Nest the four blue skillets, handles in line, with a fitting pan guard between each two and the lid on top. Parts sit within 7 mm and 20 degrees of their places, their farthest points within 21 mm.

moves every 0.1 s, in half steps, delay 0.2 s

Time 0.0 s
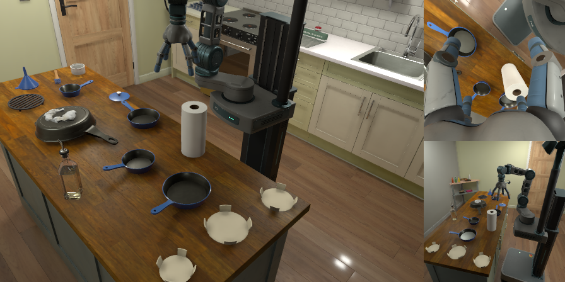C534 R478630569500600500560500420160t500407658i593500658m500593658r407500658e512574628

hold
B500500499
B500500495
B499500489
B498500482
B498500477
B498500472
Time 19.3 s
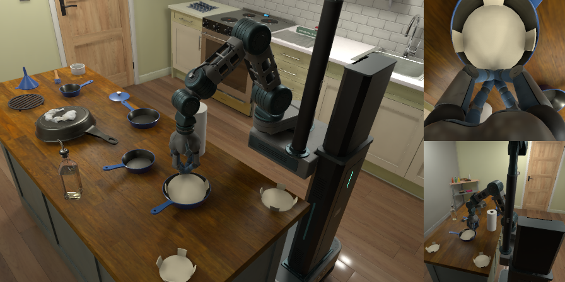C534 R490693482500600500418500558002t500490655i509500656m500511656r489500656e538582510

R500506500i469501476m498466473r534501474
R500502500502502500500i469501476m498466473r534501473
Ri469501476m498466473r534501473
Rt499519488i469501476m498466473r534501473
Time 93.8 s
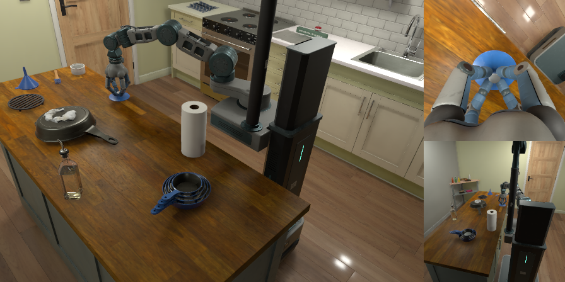C534 R398698640500600500564500423018t500482656i519500657m500518656r482500656e466615623

R521466461t500521488i467500477m500467477r532500478
R535472436i466500476
R545482416
R551490405
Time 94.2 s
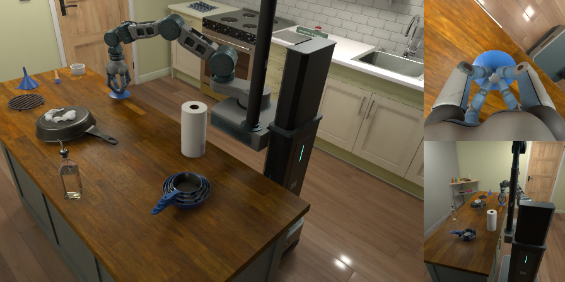C534 R402692632500600500564500423017t500482656i519500656m500518656r482500656e470605619

R552490402
R554490402500500498500
R552488402
R552490400
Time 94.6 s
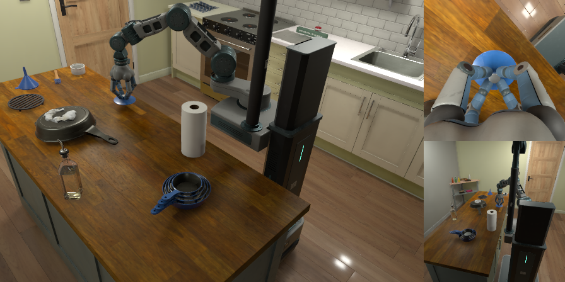C534 R413691611500600500564500423017t500482656i519500656m500518656r482500656e478593609

R552490402
R552490402e531470449
R552490402
R552490402
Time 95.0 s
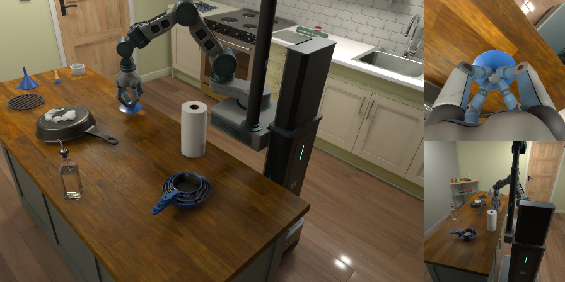C534 R424689590500600500564500423017t500482656i519500656m500518656r482500656e485586599

R553488404500502498500
R553490404
R552490400
R552490402
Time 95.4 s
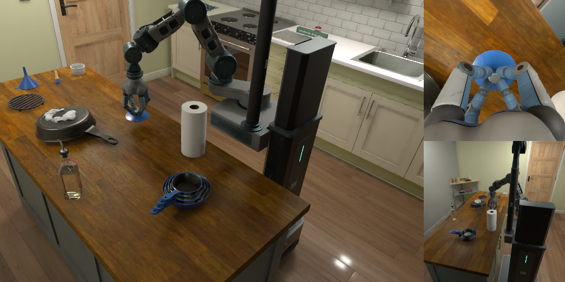C534 R436687569500600500563500423017t500482656i519500656m500518656r482500656e492582589

R552490402
R552490402
R552490402
R552490402
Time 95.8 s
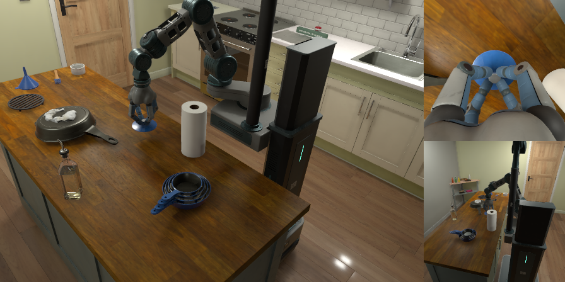C534 R447686547500600500563500423017t500482656i519500656m500518656r482500656e497580579

R550490403
R550490403
R553490404
R555490404
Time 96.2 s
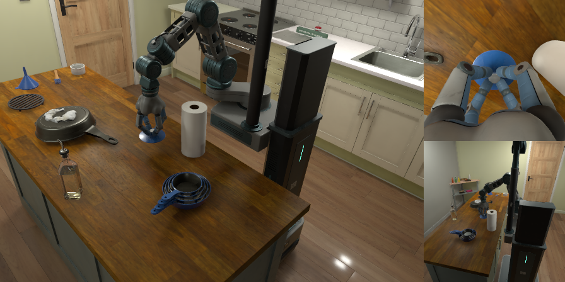C534 R458684526500600500563500423017t500482656i519500656m500518656r482500656e501580569

R552490402
R552490402
R552490402
R555492404
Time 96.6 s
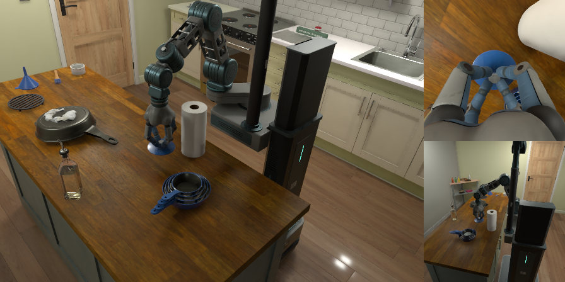C534 R469682504500600500563500423017t500482656i519500656m500518656r482500656e504581556

R555494406
R557496405
R558498409
R555498416
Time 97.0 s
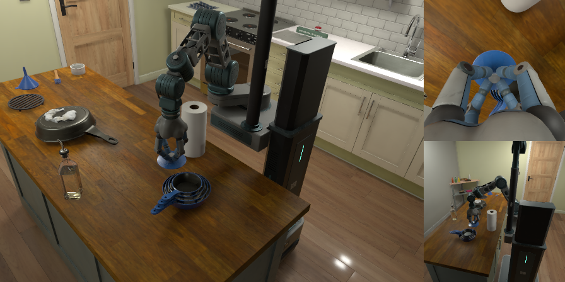C534 R481681483500600500563500423017t500482656i519500656m500518656r482500656e508584542

R549498425
R534496447498498500500
R522498467
R510498486
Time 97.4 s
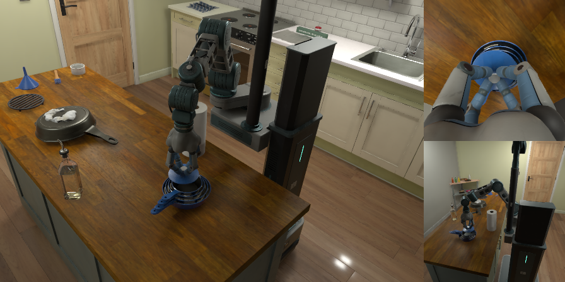C534 R491682467500600500564500423017t500482656i519500656m500518656r482500656e512588530

R503496495500500500500
R500496500
hold
hold
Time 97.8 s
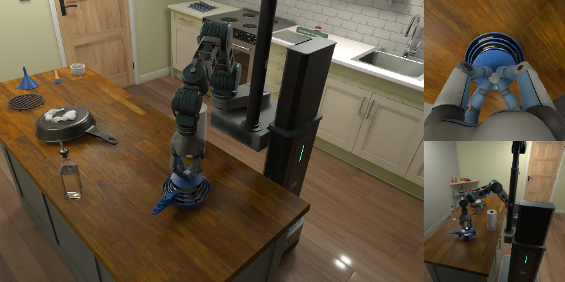C534 R492682465500600500564500423017t500482656i519500656m500518656r482500656e513589529

Rt500520488i466499475m501467476r532499478
R500502502i466499475m501467476r532499478
R501510504i466499476m501467477r532499478
R503518504i466499476m501467477r532499478
R502520502i466499476m501467477r532499478
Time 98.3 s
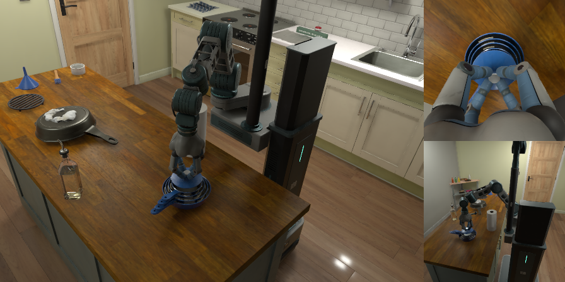C534 R492683466500600500564500423017t500482656i518500656m500518656r482500656e513589529

R502514502498500502500i466499476m501467477r532499478
R500504502i466499476m501467477r532499478
R500498502500500500500i466499476m501467477r532498478
Ri466498476m501467477r532498478
